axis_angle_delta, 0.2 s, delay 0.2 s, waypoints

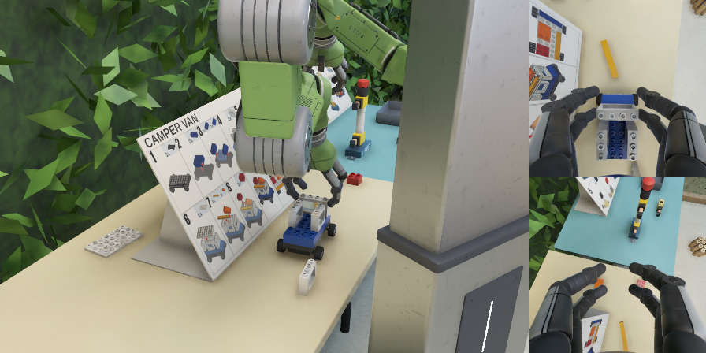R 500 -234 260, 41 -40 -82, -71 -71 0, 32, tips 18 -24 147, 18 24 147, -18 24 147, -18 -24 146. L 287 -44 97, 19 -29 -94, -84 -55 0, 51, tips 18 34 146, 18 -34 146, -18 -37 146, -18 36 147. Base. Camera -573 688 629, 75 -52 -40, -57 -82 0

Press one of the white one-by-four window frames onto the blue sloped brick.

right position: 0.0 0.0 0.0; rotation: -0.62 0.78 -0.13 0.3; thumb: 0.0 0.0 0.0; index: 0.0 0.0 0.0; middle: 0.0 0.0 -0.1; ring: 0.0 0.0 0.1
left position: 0.0 0.0 0.3; rotation: 0.31 -0.18 -0.93 1.0; gripper: 5.2; thumb: 0.0 0.0 0.0; index: 0.0 0.0 0.0; middle: 0.0 4.0 -1.3; ring: 0.0 -4.0 -1.3
base: 0.0 0.0 0.0
